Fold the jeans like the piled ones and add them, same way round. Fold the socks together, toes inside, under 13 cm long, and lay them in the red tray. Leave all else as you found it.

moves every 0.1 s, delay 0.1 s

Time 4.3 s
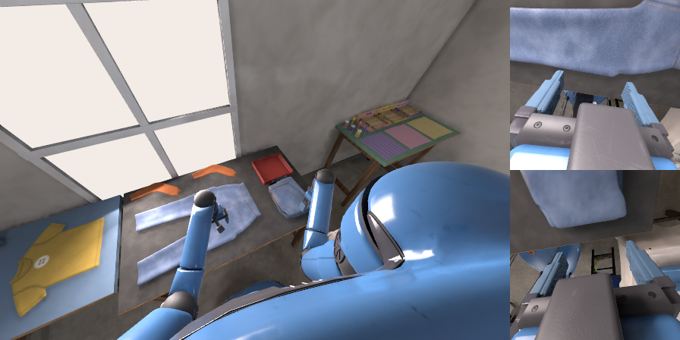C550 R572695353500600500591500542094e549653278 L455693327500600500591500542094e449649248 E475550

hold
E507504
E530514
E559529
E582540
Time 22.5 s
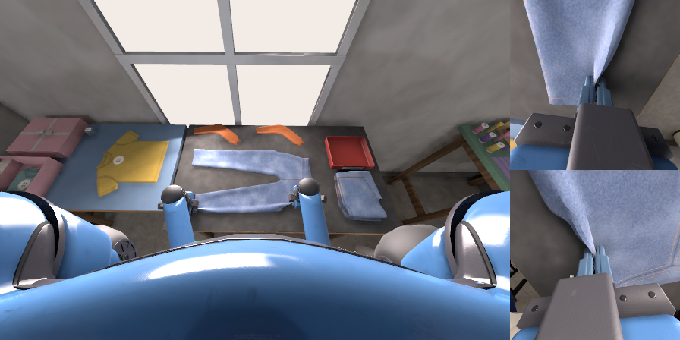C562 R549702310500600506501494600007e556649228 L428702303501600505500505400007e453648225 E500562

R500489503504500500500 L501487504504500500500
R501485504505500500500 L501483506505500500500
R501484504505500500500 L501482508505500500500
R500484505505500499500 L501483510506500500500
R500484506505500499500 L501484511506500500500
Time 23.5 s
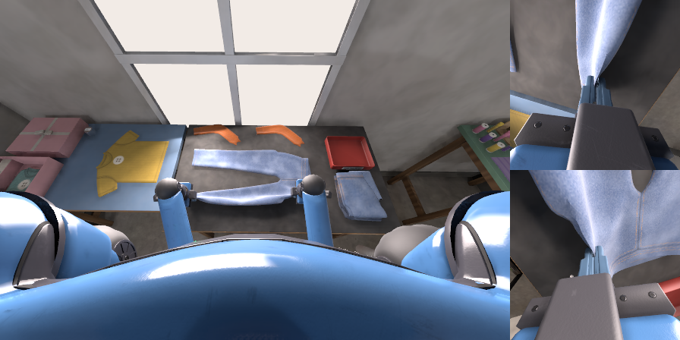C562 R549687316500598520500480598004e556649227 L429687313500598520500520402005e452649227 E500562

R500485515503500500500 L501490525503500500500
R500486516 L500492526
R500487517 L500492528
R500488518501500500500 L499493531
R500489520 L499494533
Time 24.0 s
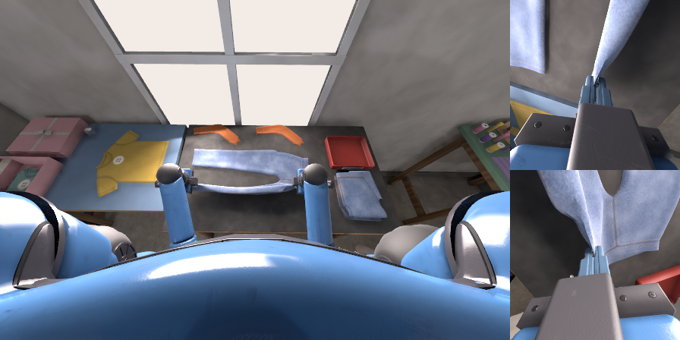C562 R549679325500597524500476597004e555650236 L430682327500597524500524403005e448650240 E500562

R500491520 L499495533
R500493519 L499497533
R500495517 L499498532499500500500
R501497517 L500499530498500500500
R501498517499500500500 L501500529498500500500
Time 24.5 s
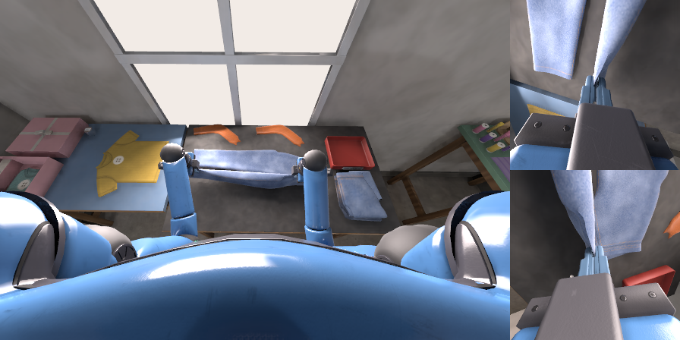C562 R549674335500597525500475597004e554651248 L429680345501597523500523403005e444650258 E500562

R500498517 L501501529497500500500
R500498516498500500500 L500502530497500500500
R500499515 L501502528498500500500
R500499510 L501500516
L500499504500500500500
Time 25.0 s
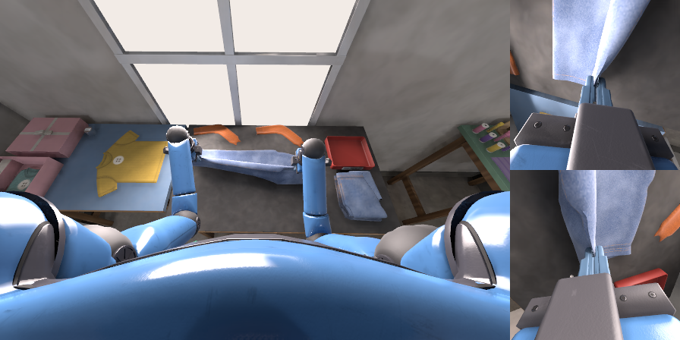C562 R549674344500597522500478597004e553649258 L430681362501599517500517401005e442645275 E500562

hold
hold
hold
L500500501
hold
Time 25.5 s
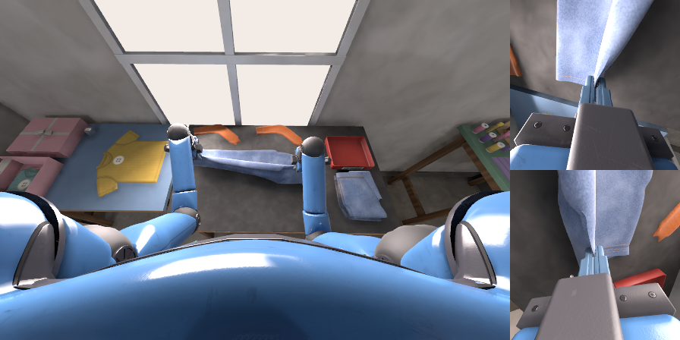C562 R549674345500597523500477597004e553649260 L430680363501599517500517401005e441645277 E500562

hold
hold
hold
R500501507497500500500 L498501504498500500500
R500503515493500500500 L497503508495500500500
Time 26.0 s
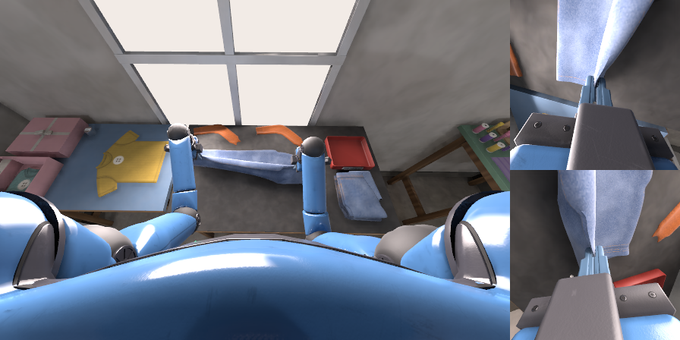C562 R549674345500597523500477597004e553649259 L430681363501599517500517401005e441645277 E500562

R500505519492500500500 L497505510494500500500
R500506518492500500500 L497505510495500500500
R501506516493500500500 L497504509495500500500
R501506515493500500500 L497504508495500501500
R500507514492500500500 L498505509495500501500
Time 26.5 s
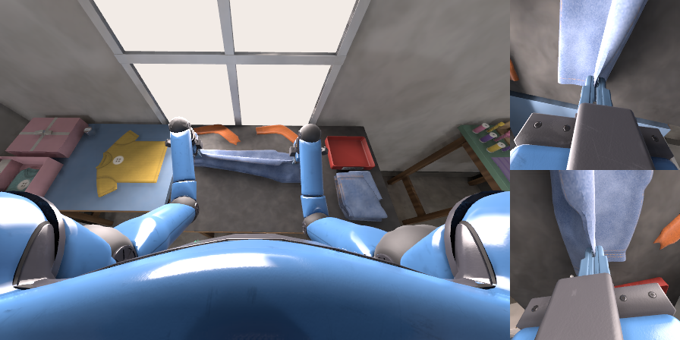C562 R549677354500600509500491600004e553646274 L429683368501600507500507400005e440640286 E500562

R500508515491500499500 L498505510495500500500
R501510515491500499500 L498506511495500500500
R501512515492500500500 L498507511495499500500
R501513513492500500500 L499507510495499500500
R501512512491500500500 L499507509495500500500
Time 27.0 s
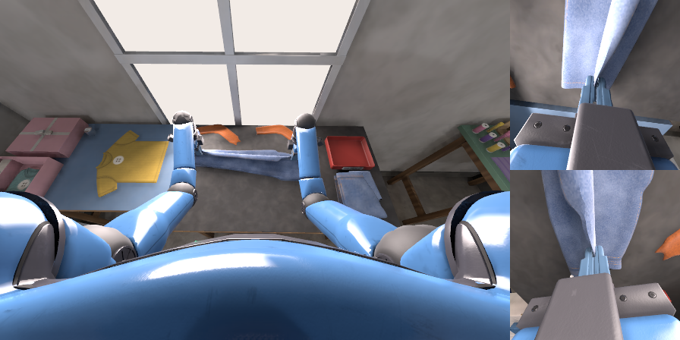C562 R549682362500600492500508600004e552639289 L428687373501600497500497400005e439634296 E500562

R501512511492500500500 L499508508496500501500
R500513510492500500500 L499508508496500501500
R500513509492500500500 L499509508496500500500
R501513509492500500500 L500509507496500500500
R501514508492500499500 L500509506496500500500
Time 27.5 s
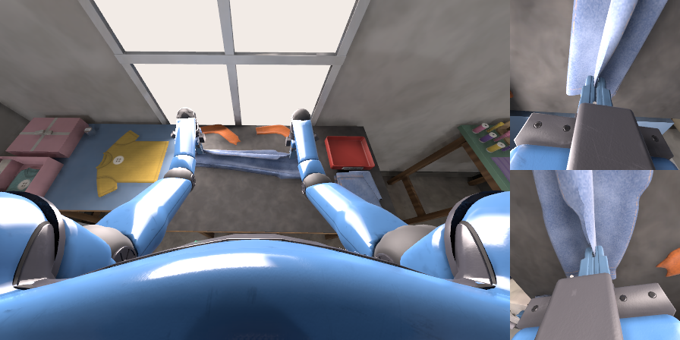C562 R549690369500597475500525597004e552629303 L427692378501599488500488401005e438626306 E500562

R501513506493500499500 L500508505496500500500
R500508503 L500505502
hold
R500500499500500500500
R501499499
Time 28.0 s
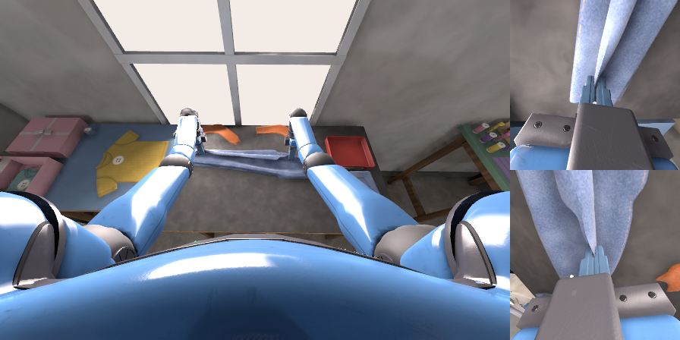C562 R549695371500594466500534594004e552618314 L428695380501598482500482402005e437619313 E500562

hold
hold
hold
R500501501 L498502499
R500503501 L497504498
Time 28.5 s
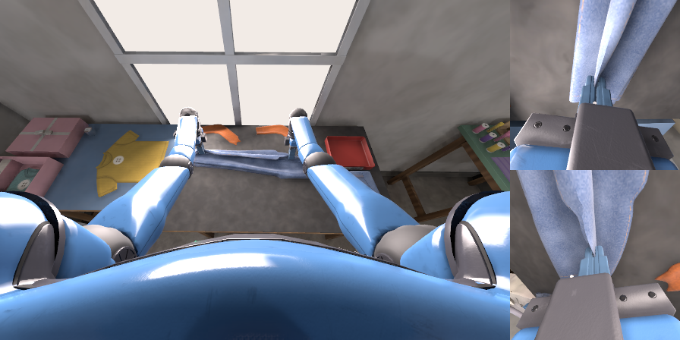C562 R549695371500594465500535594004e552618314 L428695380501598483500483402005e437619313 E500562

R500503501 L498503498
R500502501500500500506 L498502499500500501504
R501501501501500500500
R501500501501500500513 L499500500500500500511
R501499500501500500500
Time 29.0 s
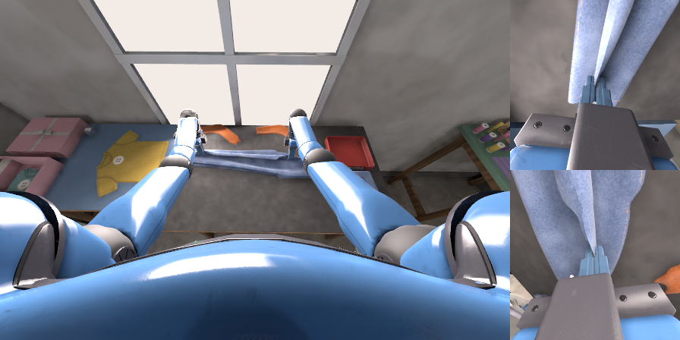C562 R549697372500594466500534594004e552616316 L427697380500599483500483401005e437619313 E500562

R501498501502500500521 L499499501501500500520
hold
R500499501502500500500 L500499501501500500500
R499499504504500500500 L500499503503500500500
R499499506505500500504 L500498505505500500503
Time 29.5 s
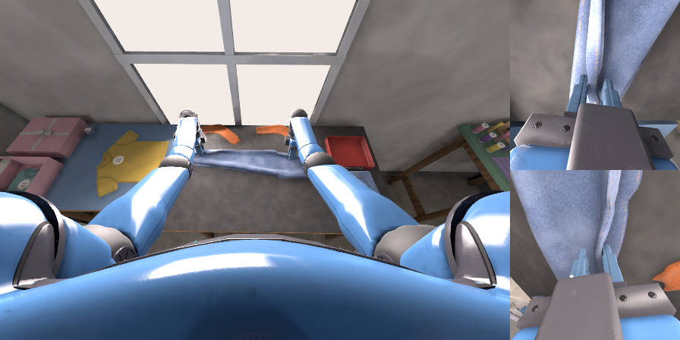C562 R550696373500595469501531595025e552619314 L427697380501599484500484401025e437619313 E500562

R500498508506500500500 L500498508505500500500
R500497511506500500500 L500498510505500500500
R500498512506500500500 L501497511505500500500
R500498512506500500500 L501497512506500500500
R500498511506500500500 L500497512506500500500
